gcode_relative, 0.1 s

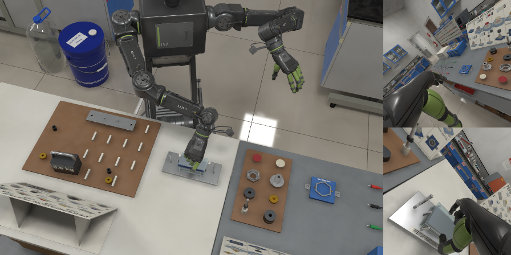R 608 30 58, -6 -19 -98, 93 -38 2, 34, tips 16 13 112, 15 80 112, 6 45 63, -10 43 56, -22 42 51. L 400 422 269, 22 13 -97, -83 -49 -26, 96, tips 15 12 123, 21 -106 124, 4 -106 125, -13 -107 122, -28 -104 102. Base. Camera 1397 -103 1510, -55 8 -83, 12 99 2

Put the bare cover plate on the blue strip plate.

T1 G91 G1 X-0.3 Y-0.4 Z-0.5 A0.0 B0.0 C0.0 S19.6
